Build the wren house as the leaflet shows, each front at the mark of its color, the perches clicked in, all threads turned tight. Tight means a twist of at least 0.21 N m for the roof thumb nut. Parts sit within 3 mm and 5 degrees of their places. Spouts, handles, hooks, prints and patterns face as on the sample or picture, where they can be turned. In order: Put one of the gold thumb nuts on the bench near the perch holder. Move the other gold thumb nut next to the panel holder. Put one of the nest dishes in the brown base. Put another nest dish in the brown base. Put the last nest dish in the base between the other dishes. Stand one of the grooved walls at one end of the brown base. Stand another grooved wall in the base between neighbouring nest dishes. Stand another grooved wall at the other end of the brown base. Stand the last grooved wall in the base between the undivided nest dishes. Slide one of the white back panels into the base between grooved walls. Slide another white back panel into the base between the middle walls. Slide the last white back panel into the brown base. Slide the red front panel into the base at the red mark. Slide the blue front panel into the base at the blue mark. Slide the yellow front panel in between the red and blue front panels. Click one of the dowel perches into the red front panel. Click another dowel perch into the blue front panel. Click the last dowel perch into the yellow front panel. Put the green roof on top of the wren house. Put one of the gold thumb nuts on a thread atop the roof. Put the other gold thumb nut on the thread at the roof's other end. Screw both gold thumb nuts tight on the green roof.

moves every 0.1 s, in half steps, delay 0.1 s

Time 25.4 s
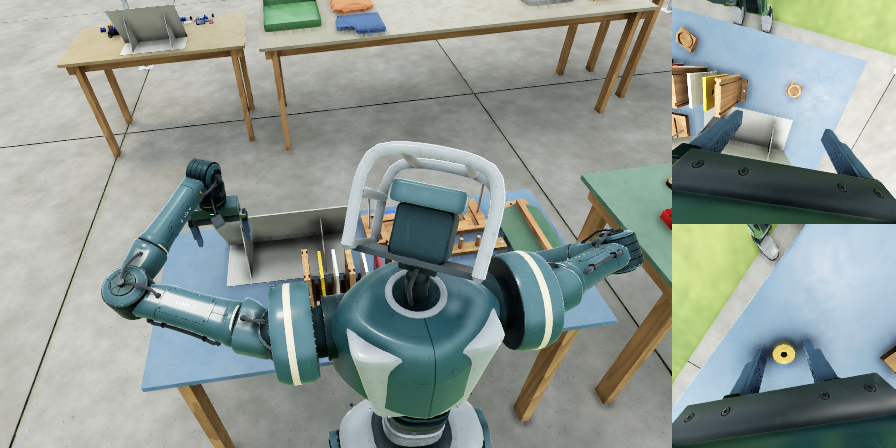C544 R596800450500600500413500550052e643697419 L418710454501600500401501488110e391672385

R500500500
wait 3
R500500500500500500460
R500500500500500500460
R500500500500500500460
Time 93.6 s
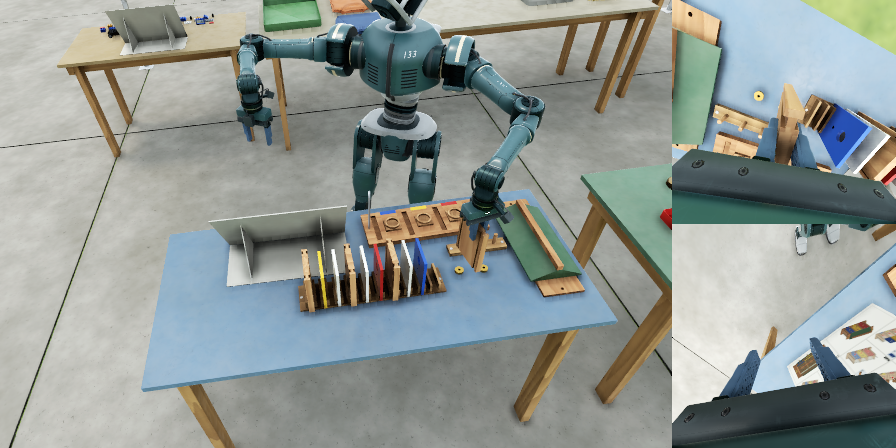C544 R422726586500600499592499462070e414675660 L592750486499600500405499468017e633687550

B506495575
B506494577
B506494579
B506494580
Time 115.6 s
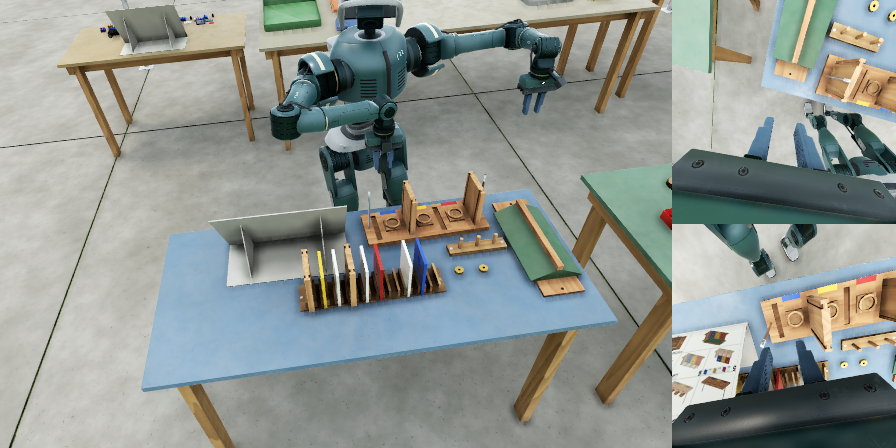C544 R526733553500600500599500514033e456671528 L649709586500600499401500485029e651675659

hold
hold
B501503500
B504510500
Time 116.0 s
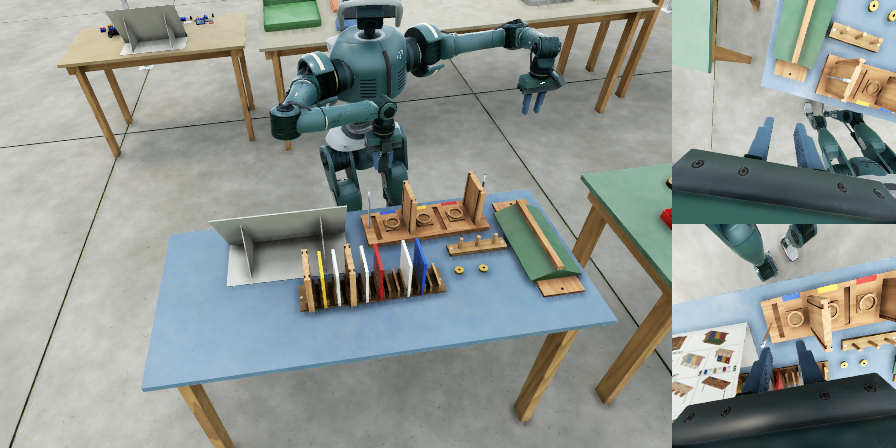C544 R526733553500600499599500514033e456671528 L650709586500600499401500485029e651675659

B507518500
B509525500
B510529500
B511531499
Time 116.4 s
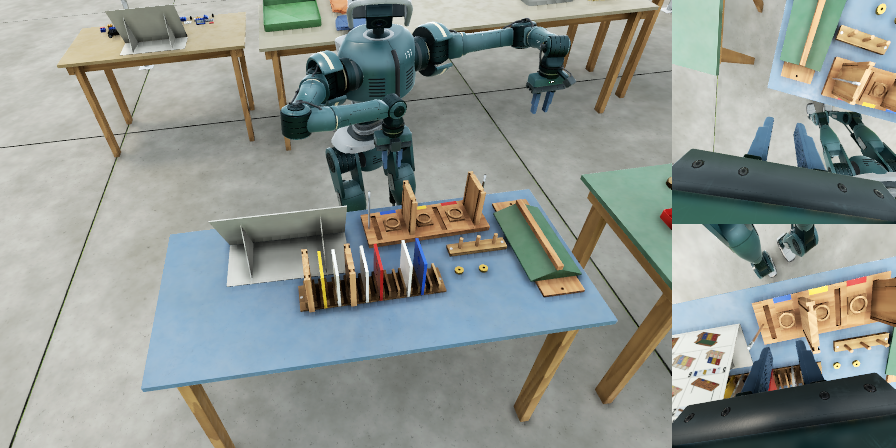C544 R535733554500600500599500514033e463671528 L659709587500600499401500485029e658675660

B511530499
B509526500
B507520500
B505513500
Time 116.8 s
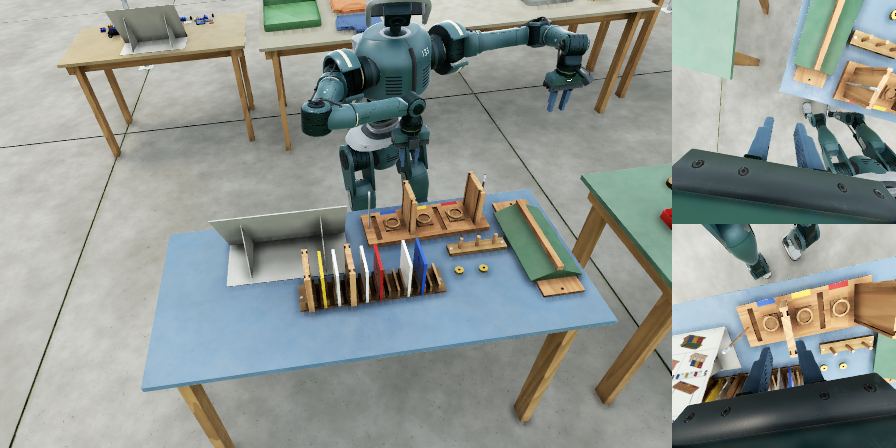C544 R549733556500600499599500514033e479671531 L673709588499600499401499485029e674675662

hold
hold
hold
hold
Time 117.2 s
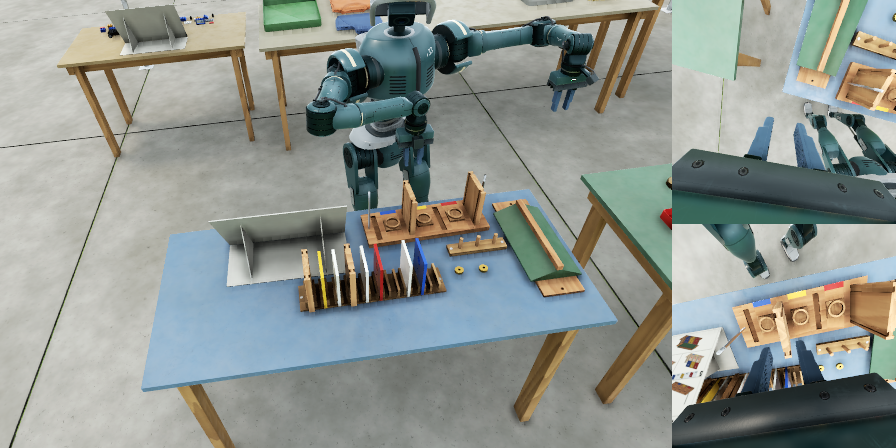C544 R550733555500600499599500514033e480671531 L674709588500600499401500485029e675675662

hold
hold
hold
hold
hold
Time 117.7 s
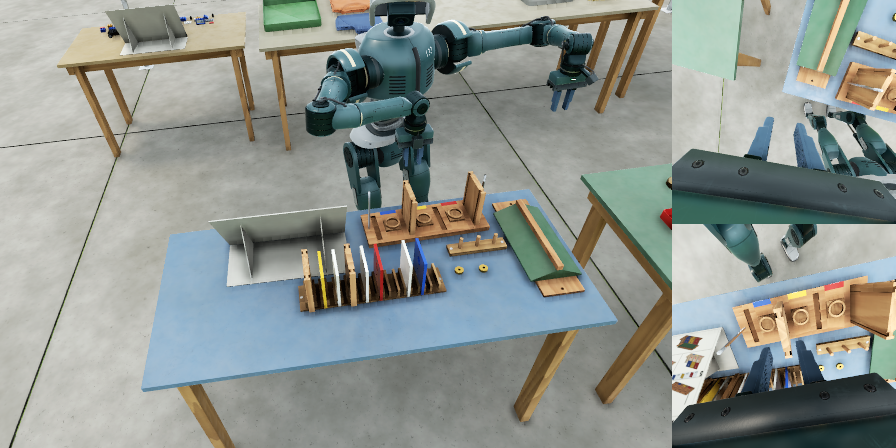C544 R550733556500600499599500514033e480671531 L674709588500600499401500485029e675675662

hold
R500498500e499504502 L500498500e500508497
Re499508502 Le500514494
Re499512502 Le500516494
Re499512502 Le500516494
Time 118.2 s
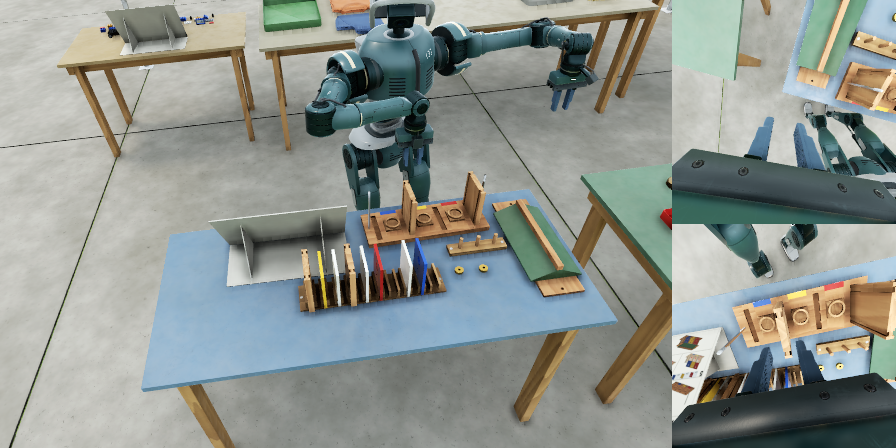C544 R550732556500600499599500514033e480673531 L674709588500600499401500485029e675677661

Re497514503 Le498520493
Re499518504 Le498524490
Re499520504 Le499526489
R501498498e499518504 Le499524489
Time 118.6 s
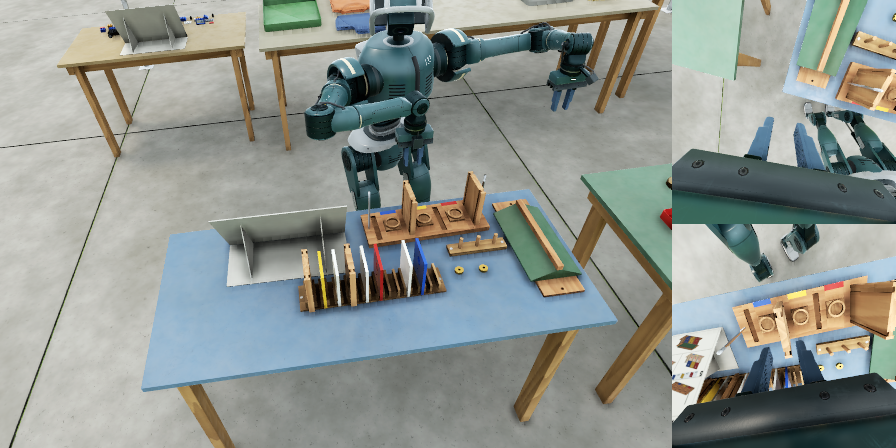C544 R550733556500600499599500514033e479676532 L674709588500600499401499485029e675682659

Re499520504 Le499524489
Re499520504 Le496522489
Re500520506 Le497514492
Re502522504 L501500498e494506495
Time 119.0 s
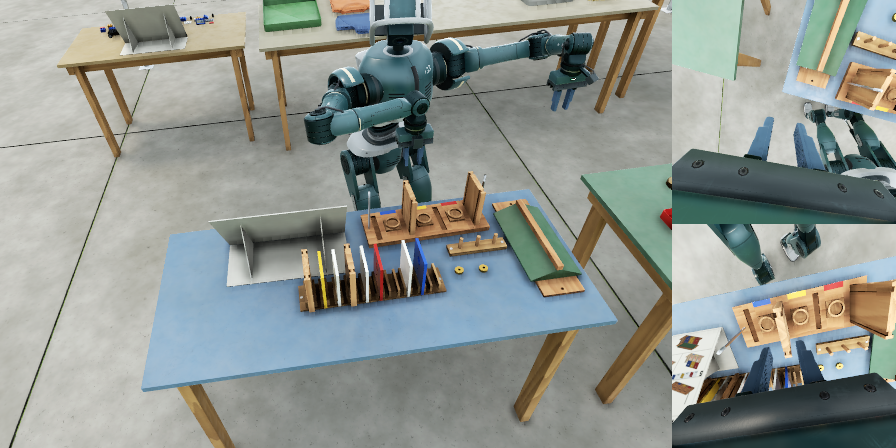C544 R550732556500600500599500514033e479681533 L674709588500600499401499485029e675687657

R501500498e502522504 Le493502499
Re502520504 Le492500501
Re502520504 L500502500e492500501
Re502520504 Le490502499
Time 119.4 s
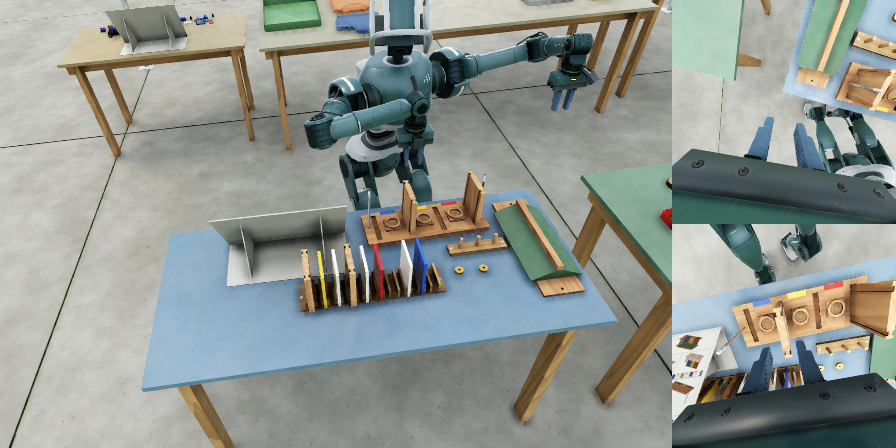C544 R550732555501600500599500514033e479686533 L674709588500600499401500485029e673687657

R500502500e502520507 Le490506496
Re502520507 Le488508495
Re502518504 Le490506496
Re503512503 Le493504499
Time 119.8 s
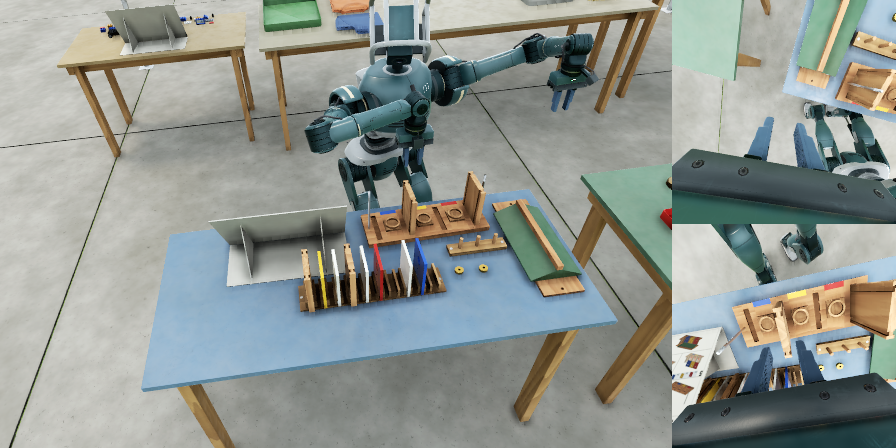C544 R550733556500600500599500514033e479690535 L674709588500600499401500485029e671688656

L500502500
R500502500e502504501 Le497502500
hold
hold
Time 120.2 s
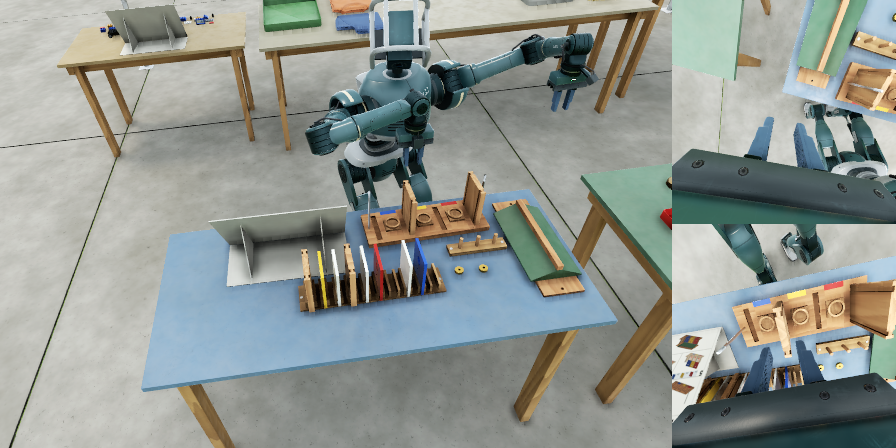C544 R550733556500600500599500515033e479691535 L674709588500600499401500485029e670688656

hold
hold
hold
R500496500 L500496500
R500484500e501484498 L500484500e500484500
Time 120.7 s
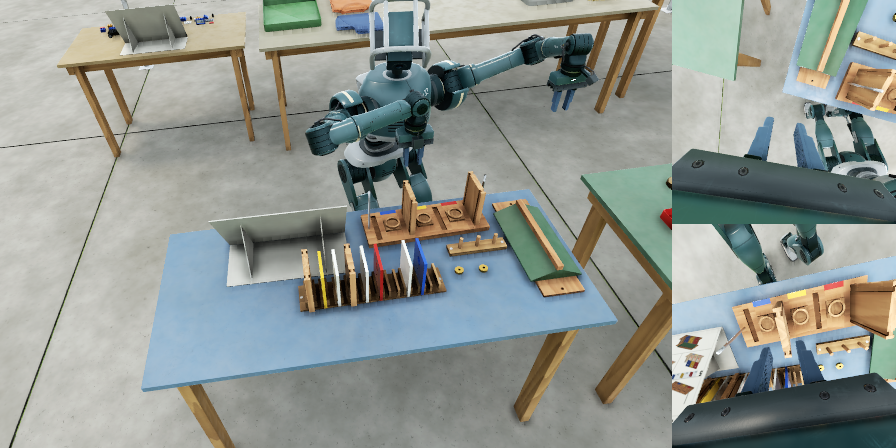C544 R550732556500600500599500515033e479691535 L674709588500600499401500485029e670688656

R500472500e501468498 L500470500e500468500
R500462500e500460500 L499460502e500458500
R500452500e502456501 L500452500e498456499
R500448500e502454501 L500448500e498454496
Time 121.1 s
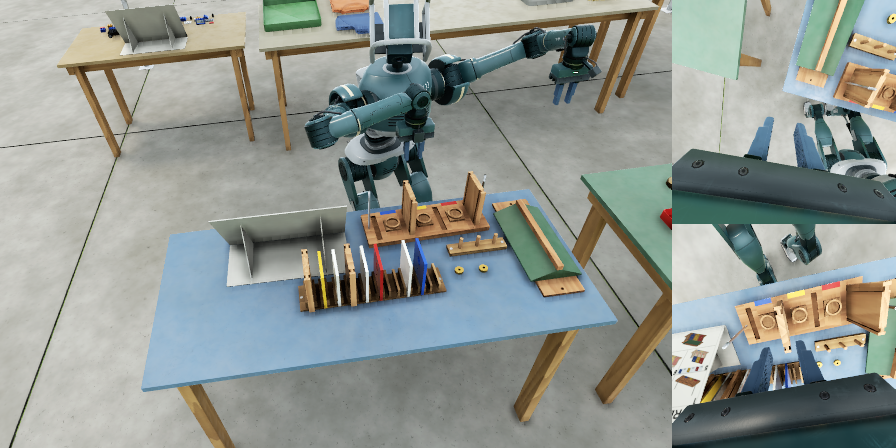C544 R550723556501600500599500515033e480682535 L674700588500600499401500485029e670680656

R500456500e502458501 L500456500e498458499
R500462500e500462500 L500464500e500462500
R500462500e500462500 L498464499e500462500
R500462500e500462500 L500462500e500462500
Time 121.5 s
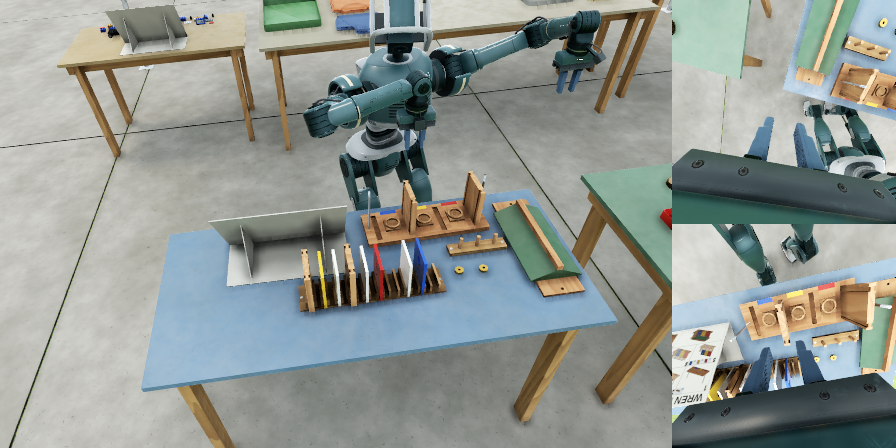C544 R550714556501600500599500515033e480673535 L674690588500600499401500485029e670671656

R500464500e500462500 L500464500e500462500
R500464500e501462498 L500464500e500462500
R500460500e501460498 L500460500e500460500
R500458500e500458500 L500458500e500458500
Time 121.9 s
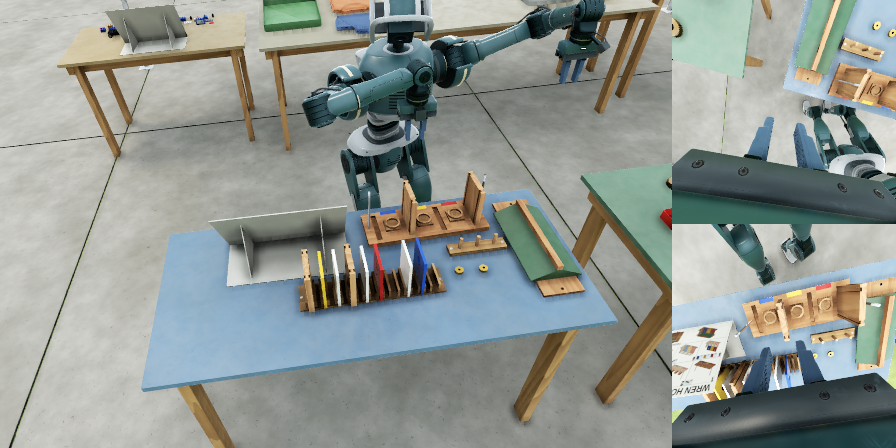C544 R550705556500600500599500515033e480665535 L674682588500600499401500485029e670662656

R500460500e500458500 L500460500e500460500
R500462500e500460500 L500462500e500460500
R498464499e500462500 L500464500e502462501
R498474499e500466497 L500474500e503466503
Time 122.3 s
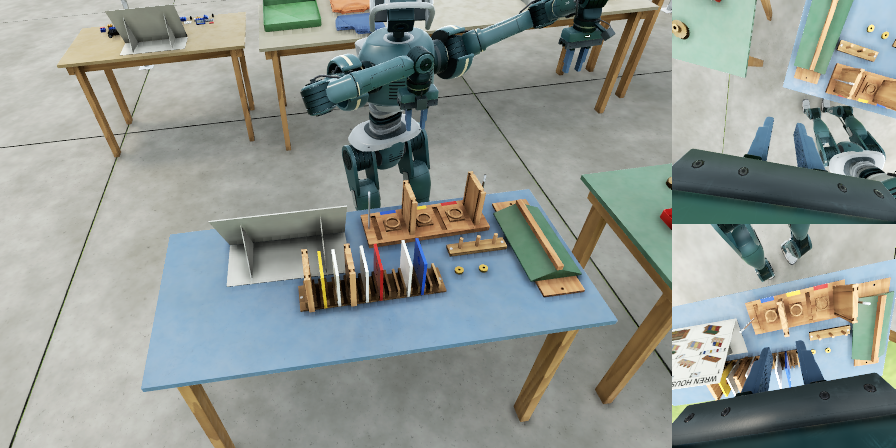C544 R550697556500600500599500515033e479656535 L674673588500600499401500485029e670653656

R500488500 L500488500
hold
hold
hold
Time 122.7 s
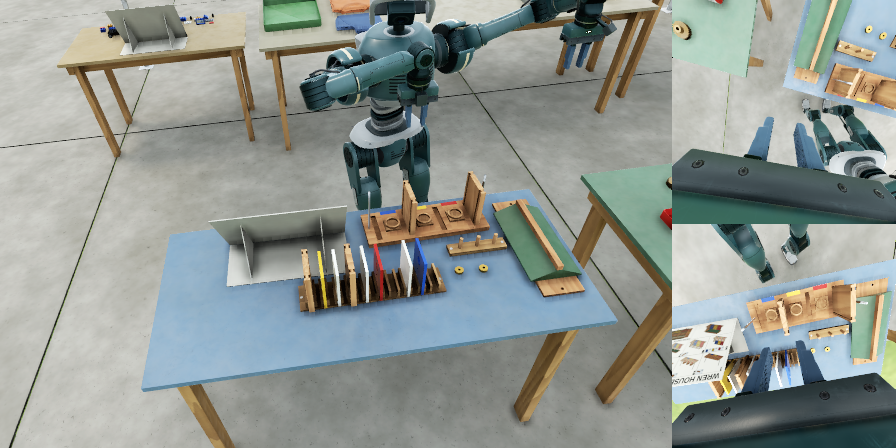C544 R550695555500600500599500514033e479654535 L674672588500600499401500485029e670651656

hold
L500498500
B496497500
B487490500
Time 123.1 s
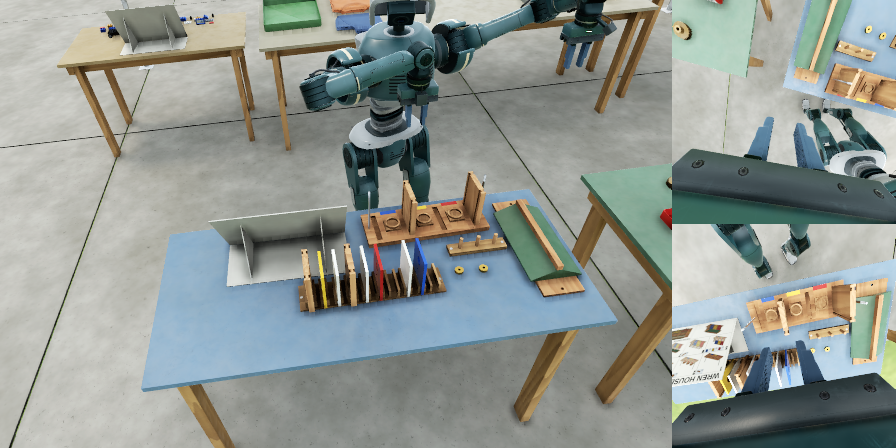C544 R550695556500600500599500515033e479654535 L674672588500600499401500485029e669651656

B477482500
B472479501
B476482501
B486489500
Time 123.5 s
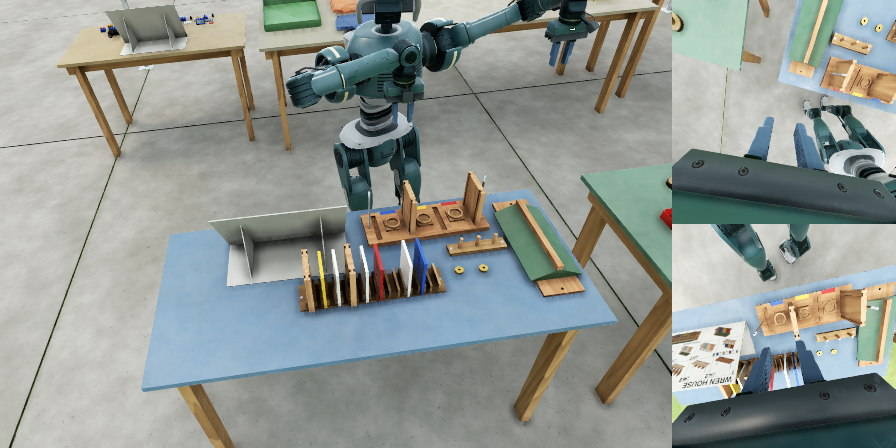C544 R537695562501600500599499515033e467654541 L661671595500600499401500485029e658651662

hold
hold
hold
hold
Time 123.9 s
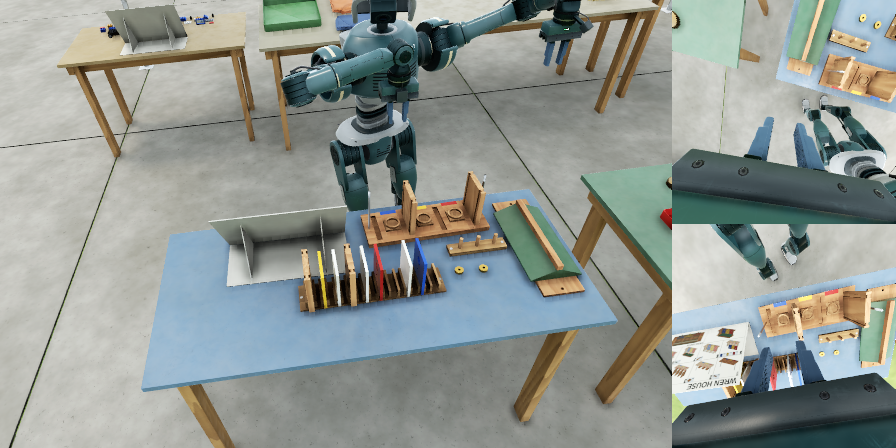C544 R537695562500600500599500515033e466654541 L661672595500600499401500485029e657651663

hold
hold
hold
hold
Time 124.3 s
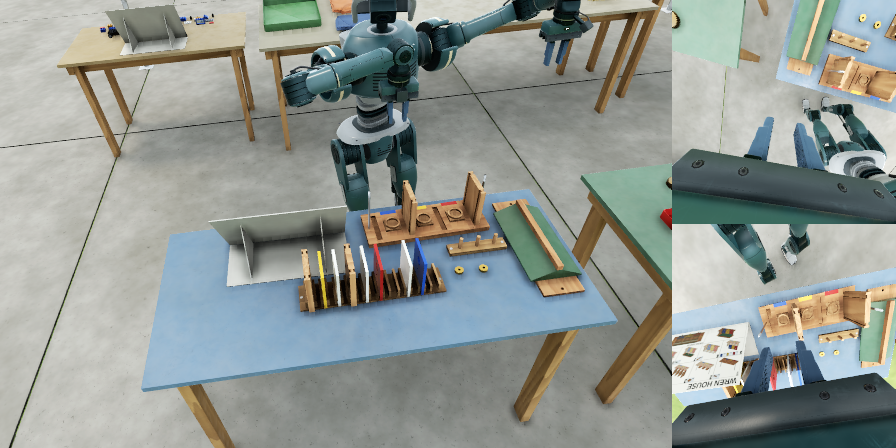C544 R537695562500600500599500515033e466654541 L661671595500600499401500485029e657651663

hold
B501500499
B505502490
B512504474
B520507457
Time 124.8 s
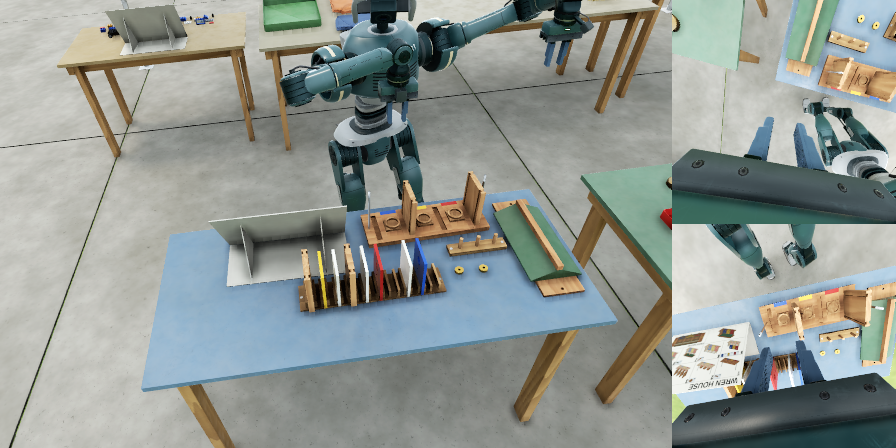C544 R535695561501600499599500511033e464654542 L660671589500600499401500488029e659651656

B526508444
B530509437
B531509435
B529509438
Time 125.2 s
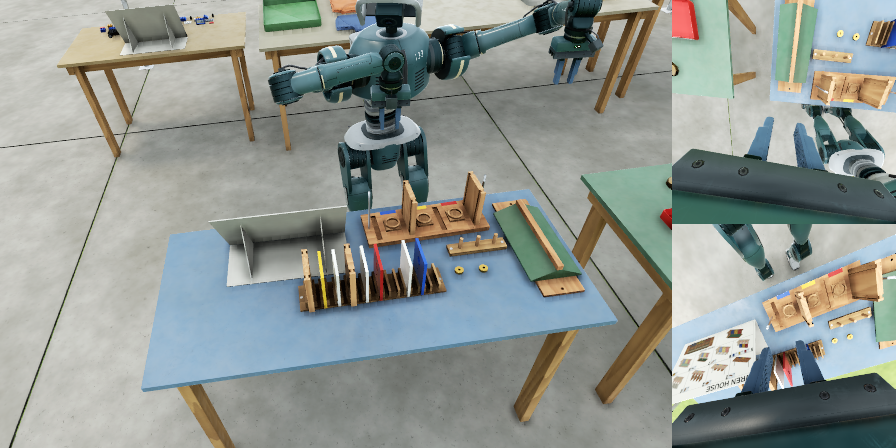C544 R528695550500600500600500493033e454654546 L656671555500600499400500507029e666651623

B525508445
B520506457
B512504474
B504501490
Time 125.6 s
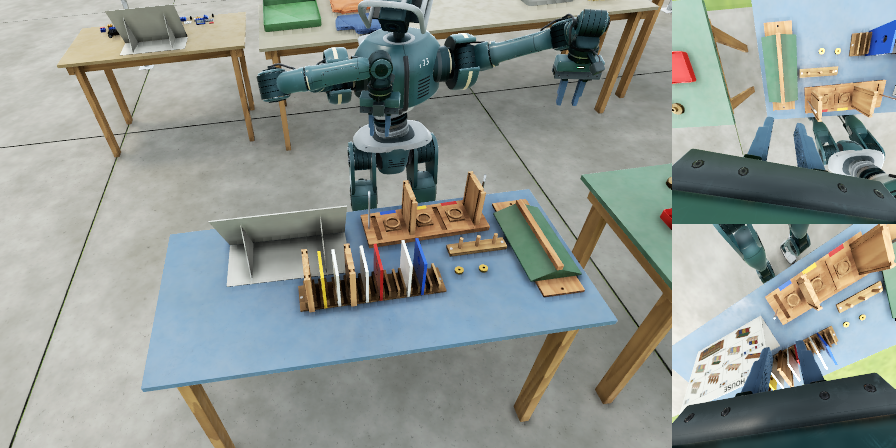C544 R521695544500600500598499479033e447654550 L648672532500600500402500520029e668651597

hold
hold
hold
hold
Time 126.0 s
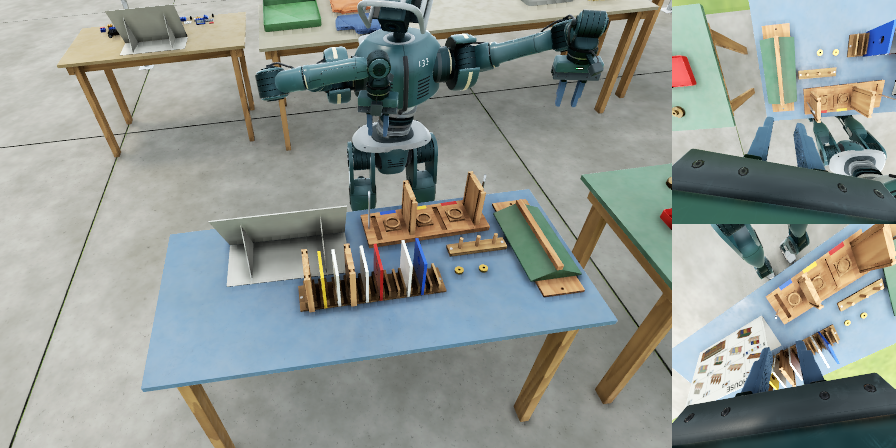C544 R520695545500600500598499479033e447654550 L648671532500600499402500520029e668651597

hold
hold
R494506492500508500500
R486514482500520500500
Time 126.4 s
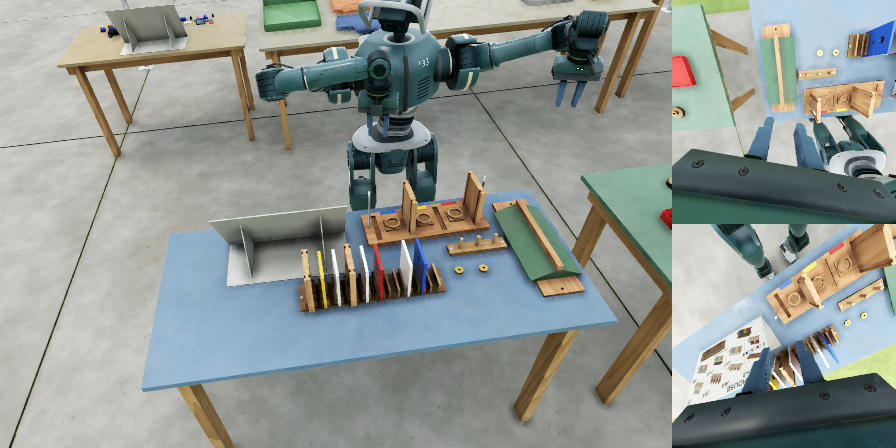C544 R520696544500600499597500477033e447654550 L648671532500600499402500520029e668651597

R475524468500534500500
R466530457500546500500
R462534453500552500500
R462534453500552500500
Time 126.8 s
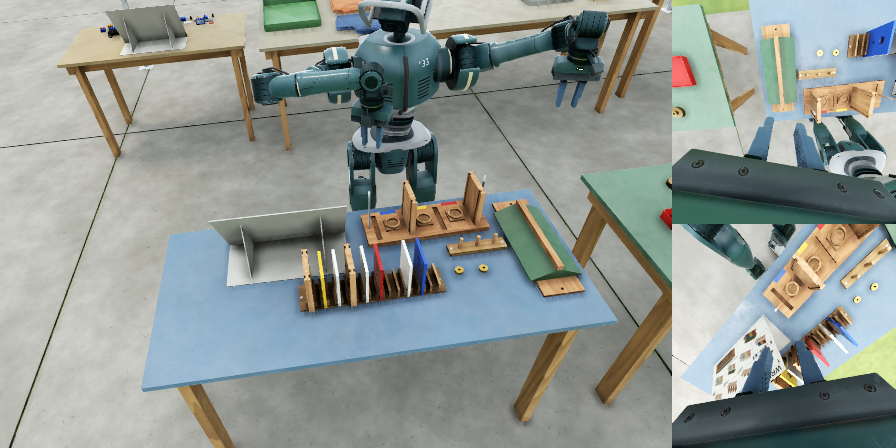C544 R513702535500600500585500447033e441658552 L648671532500600499402500520029e668651597

R464534453500552500500
R463536451500554500500e482514511
R463534451497552500500e481510513
R460534452497552500500
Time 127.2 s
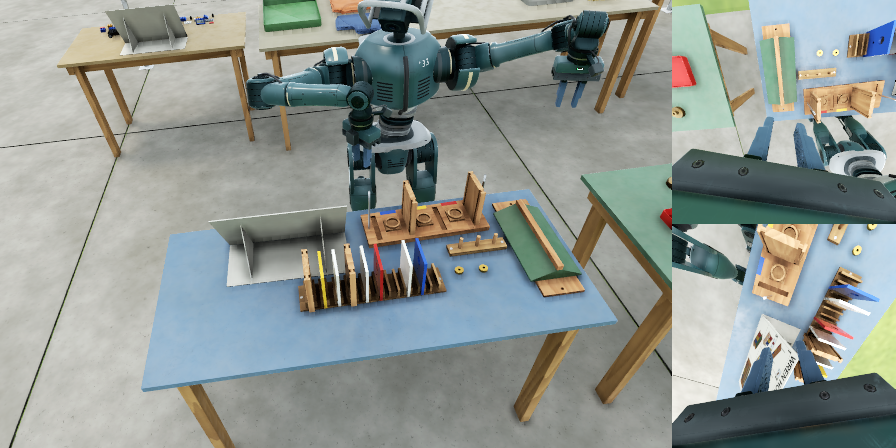C544 R505710525500600500557500418033e437662554 L648671532500600499402500520029e668651597

R462536453500552500500
R463536451500552500500
R463534451500554500500
R463534451500552500500
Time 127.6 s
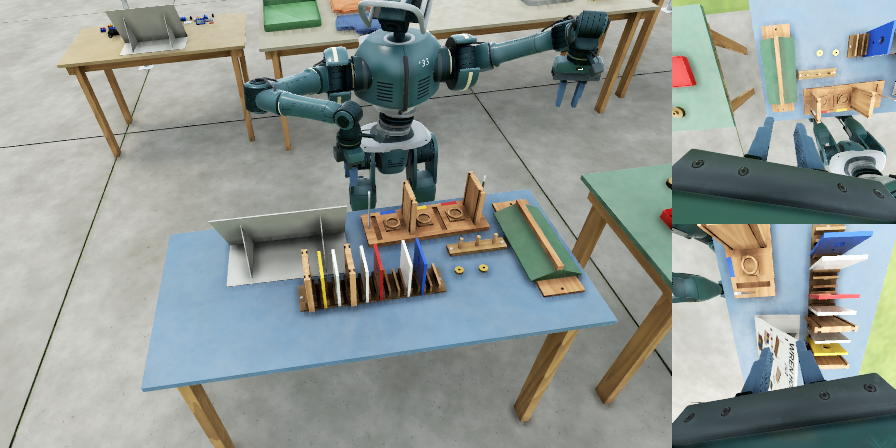C544 R497717514501600500520500402033e435666555 L648671532500600499402500520029e668651597

R461534450499552502500
R462536453499552502500
R463534451498552499500e503506497
R464534453498552499500
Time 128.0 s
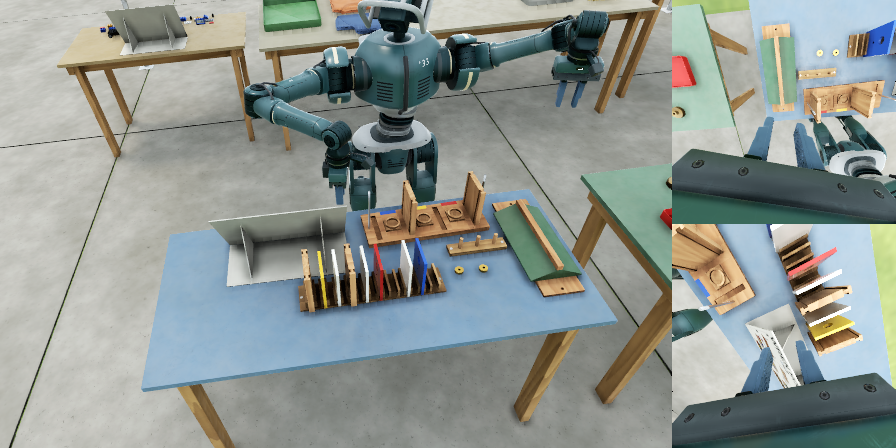C544 R488725503501600500480501402033e434669555 L648672532500600499402500520029e668651597

R463534451499554502500
R462536453499552502500
R463536451500552500500
R463536451500552500500
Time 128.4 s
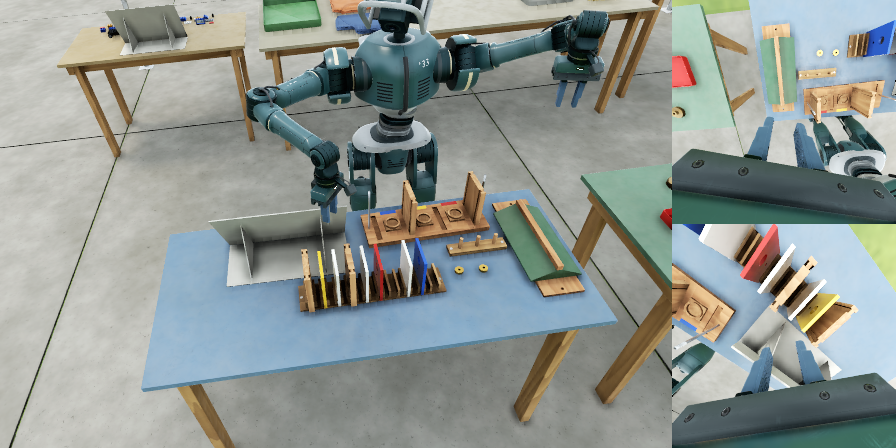C544 R480733492501600500442501418033e436672553 L648671532500600499402500520029e668651597

R463534451497552500500
R463534451497552500500
R462534453500552500500
R463534451500552500500
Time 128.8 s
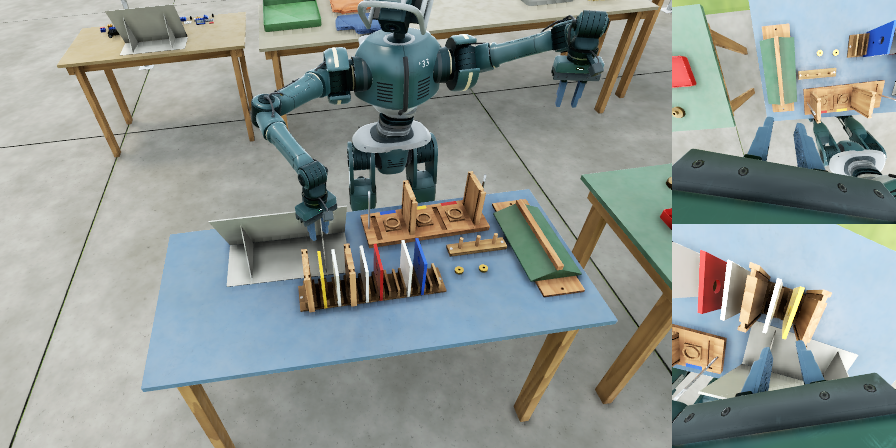C544 R472741482501600500415501448033e440676549 L648671532500600499402500520029e668651597

R464538453499552502500
R466546457499552502500
R472558465497542500500
R478570473498530499500
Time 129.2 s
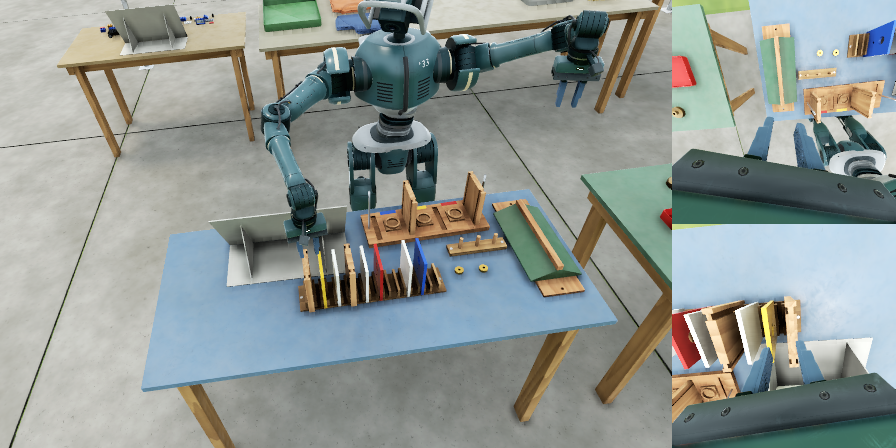C544 R464751472501600500402501482033e447682544 L648671532500600499402500520029e668651597

R486580482500516500500
R494578489
R498562496499500502500
R498540499
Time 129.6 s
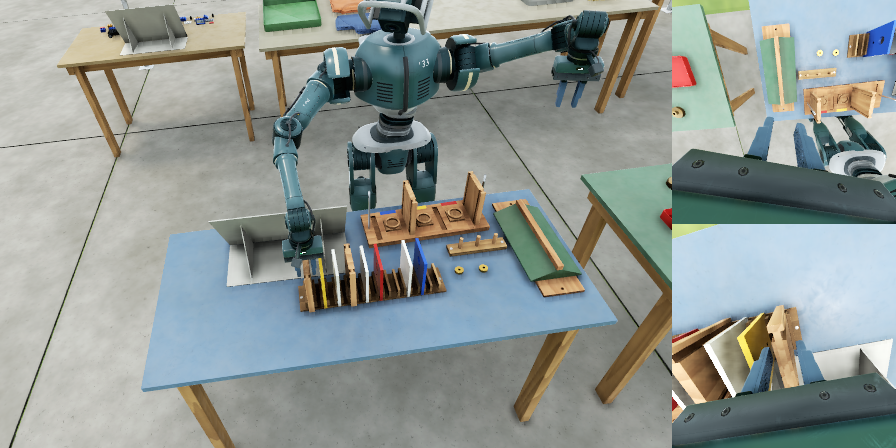C544 R462767470501600500401501490033e454691541 L648671532500600499402500520029e668651597

R500522500
R502510501
hold
hold
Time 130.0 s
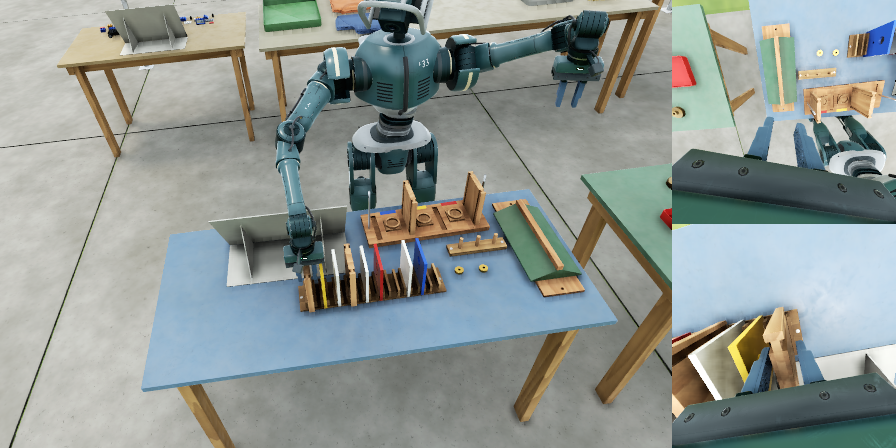C544 R462770470501600500401501490033e455693541 L648671532500600499402500520029e668651597

hold
R498500499500500500466
hold
hold
hold
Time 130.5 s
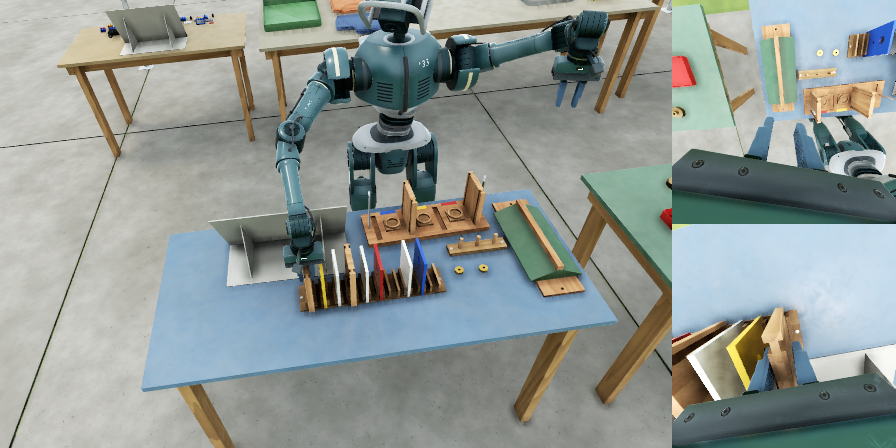C544 R462770470501600500401501490019e455693541 L648671532500600499402500520029e668651597

hold
hold
R500490500
R500472500
R500442500
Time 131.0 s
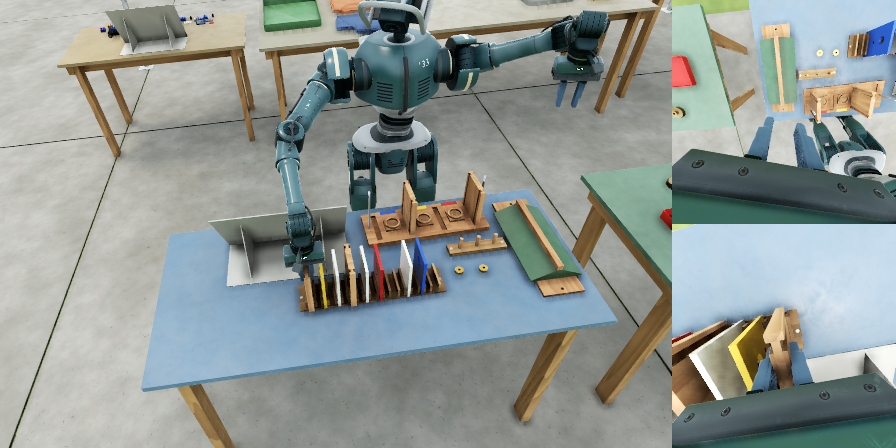C544 R462768470501600499401501490017e454692541 L648671532500600499402500520029e668651597

R500410500e476446509
R500392500e479438506
R500384500
R505388504
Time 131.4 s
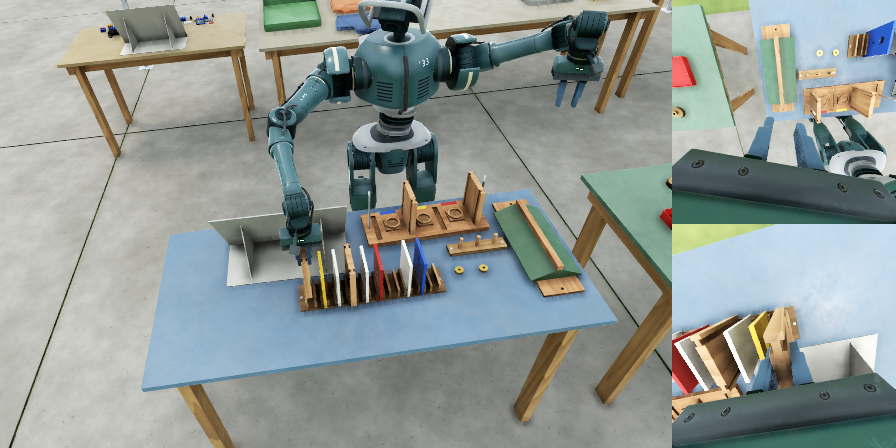C544 R462746470501600499401501489017e449680543 L648672532500600499402500520029e668651597

R511388509
R523396520500504500500
R536408532500512500500
R548422542501518498500
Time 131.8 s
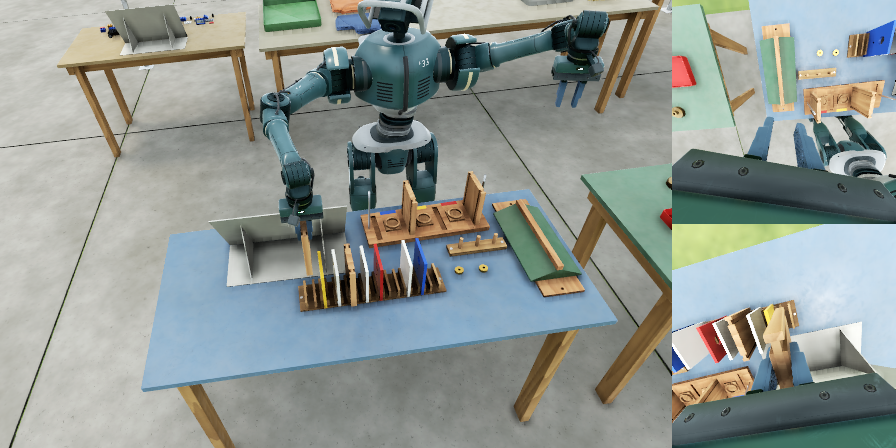C544 R467723474501600499400501493017e445669546 L648671532500600499402500520029e668651597

R557438550501522498500
R550468546501518498500
R532504531
R517530515502504501500
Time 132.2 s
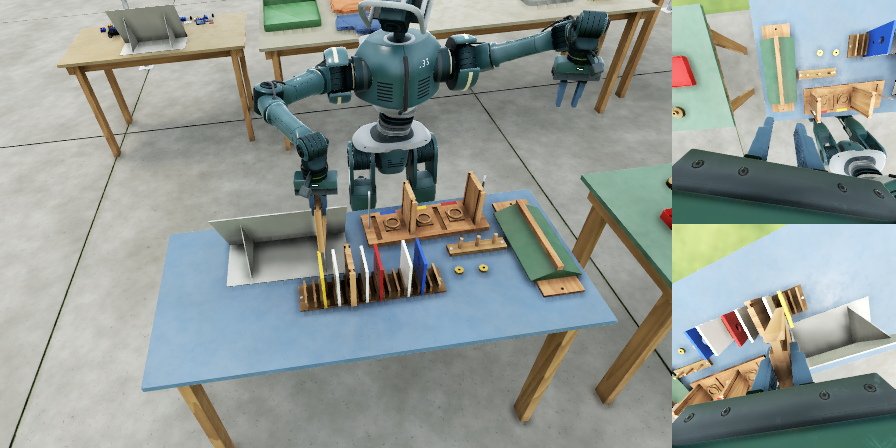C544 R477716483501600499400501505017e442665550 L648671532500600499402500520029e668651597

R506534502
R503526500
R500514500
hold
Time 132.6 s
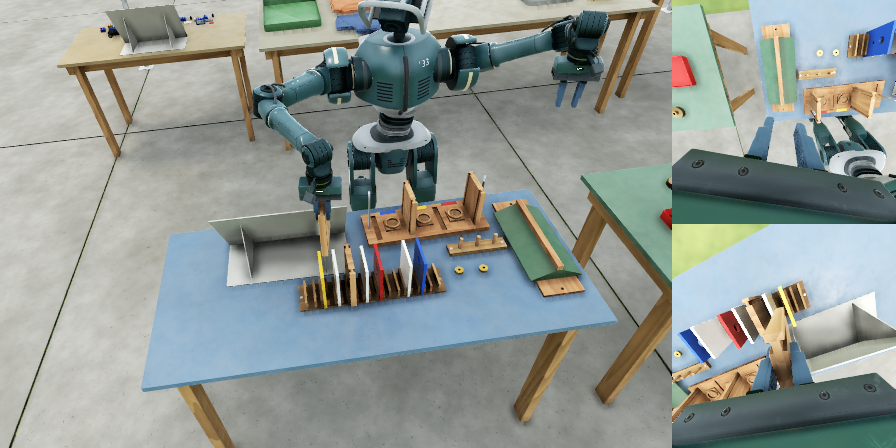C544 R478722484500600500400500506017e442667549 L648671532500600499402500520029e668651597

hold
hold
B499500504
B496501516
B491501533
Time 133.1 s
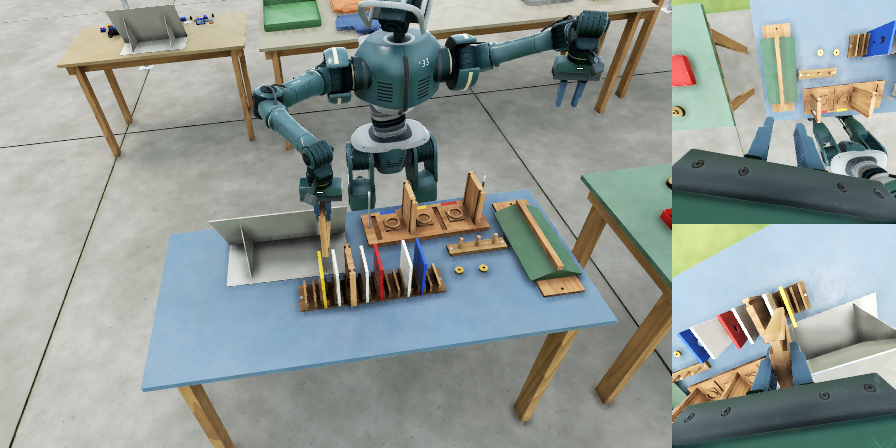C544 R480722483501600500400501504017e443667548 L650671535500600499402500519029e668651600

B487502549
B484502559
B483503564
B483502564
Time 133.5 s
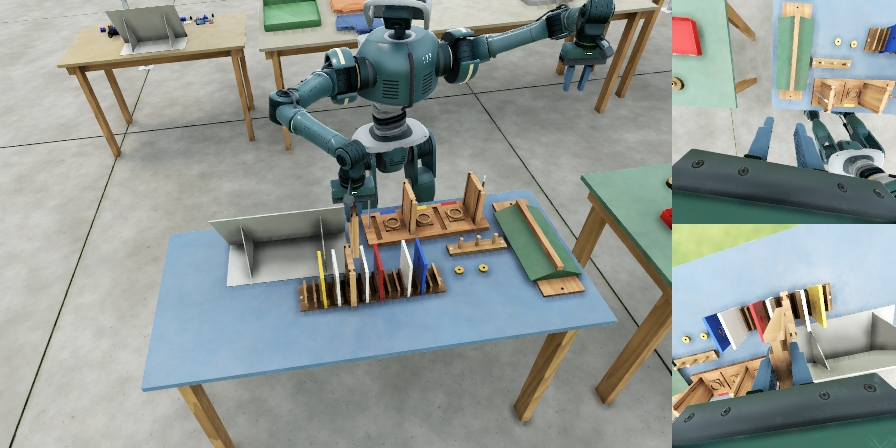C544 R507722481500600500401500487017e459667539 L665671561500600499400500501029e672651629

B485502560
B487502551
B491502536
B495501519
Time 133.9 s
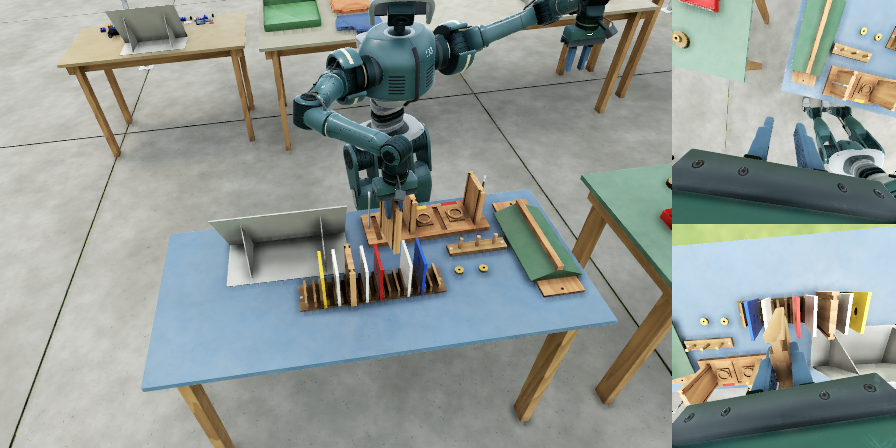C544 R530722484500600500404500472017e474667533 L674671587500600499401500486029e670651655

R498500499501500498500
hold
hold
hold
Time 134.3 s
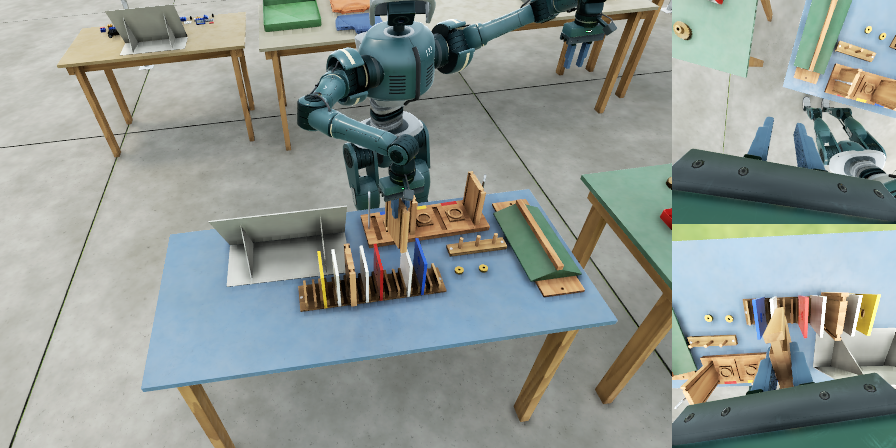C544 R531722483501600500404501471017e475667532 L674671588500600499401500485029e670651656

hold
R497500521500502500500
R492500546500504500500
R484498579500506500500
